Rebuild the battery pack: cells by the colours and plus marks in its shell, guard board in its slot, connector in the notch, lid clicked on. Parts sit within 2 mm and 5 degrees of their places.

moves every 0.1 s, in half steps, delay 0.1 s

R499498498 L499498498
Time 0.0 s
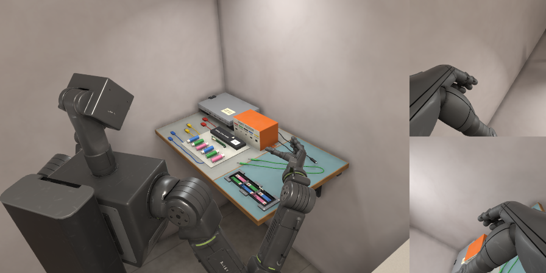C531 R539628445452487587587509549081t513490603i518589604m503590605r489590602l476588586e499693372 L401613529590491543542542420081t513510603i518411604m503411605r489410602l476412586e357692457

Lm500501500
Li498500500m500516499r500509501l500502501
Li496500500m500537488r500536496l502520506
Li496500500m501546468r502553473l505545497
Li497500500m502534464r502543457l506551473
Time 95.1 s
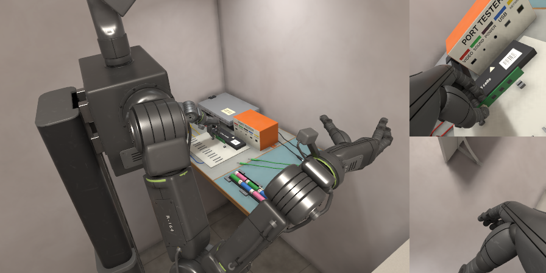C531 R555570373526487596596509475081t513490603i518589604m503590605r489590602l476588586e476634348 L486683559503599511413509451003t513470604i520453605m506454605r492467551l482467546e396617523

L504478471497550499500
L505480470497550499500r500499498l500499499
L505484470496550497500
L504486469495550498500
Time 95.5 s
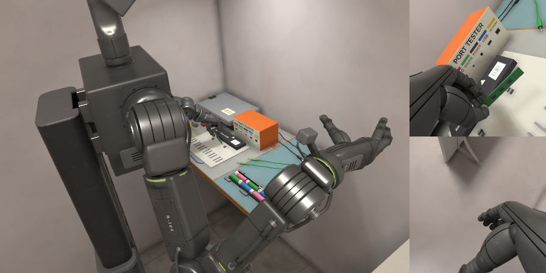C531 R555570373526487596596509475081t513490603i518589604m503590605r489590602l476588586e476634348 L488679554507599509403509477003t513470604i520453605m506454605r492466549l482466544e396606533

L503488470496550500500
L501488470497548499500r499499499l500500499
L502488472498548501500
L504490471497548499500
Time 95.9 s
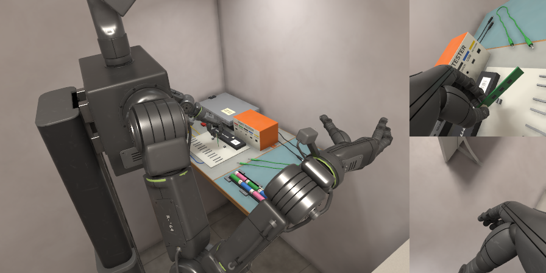C531 R555570373526487596596509475081t513490603i518589604m503590605r489590602l476588586e476634348 L489678548509599505401509505003t513469604i520453605m506454605r492465548l482465543e402592543

L506490468497550499500
L506492463496550500500
L506492463496550500500
L507494465497550499500
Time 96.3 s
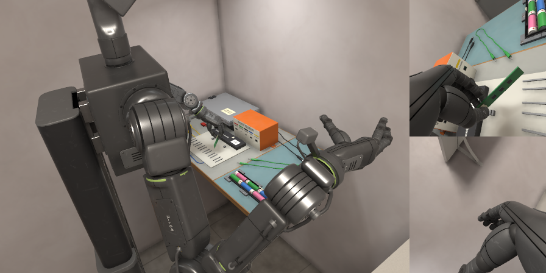C531 R555570373526487596596509475081t513490603i518589604m503590605r489590602l476588586e476634348 L489676543510600501406509533003t513470604i520453605m506454605r491465547l482465543e405591544

L507496465497550499500
L507496465498550501500
L505496466498550501500
L505498466498550501500
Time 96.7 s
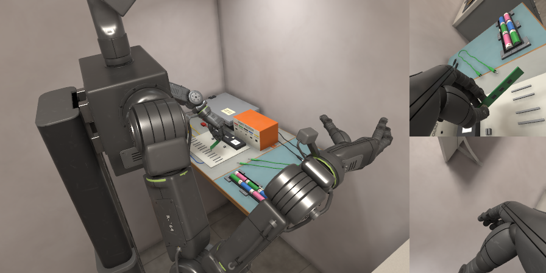C531 R555570373526487596596509475081t513490603i518589604m503590605r489590602l476588586e476634348 L491676538509600497419509558003t513469604i520453605m506454605r491465547l482465543e407596543

L505498466498550501500
L508500467497550504500
L507500465497550504500
L507500465499548503500
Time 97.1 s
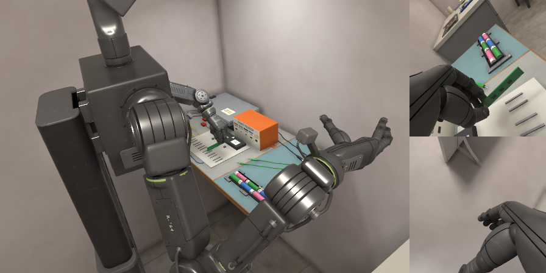C531 R555570373526487596596509475081t513490603i518589604m503590605r489590602l476588586e476634348 L492676532507600493440510579003t513469604i520453605m506454605r491465547l482465543e413601542

L505500466499548503500
L507500465499548503500
L507502465499550503500e553514494
L507502465499550503500e557504498
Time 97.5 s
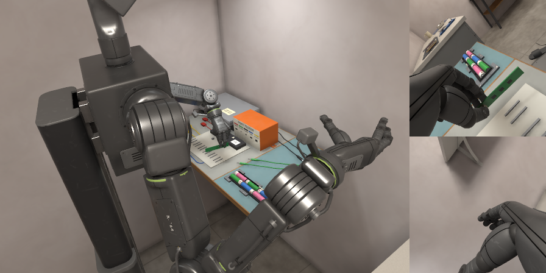C531 R555570373526487596596509475081t513490603i518589604m503590605r489590602l476588586e476634348 L493676526503600491464510593003t513469604i520453605m506454605r491465547l482465543e420605540

L507502465499550503500e560494503
L507502465499550503500e563490504
L508502467499550503500e564488503
L507502465499550503500e565486501
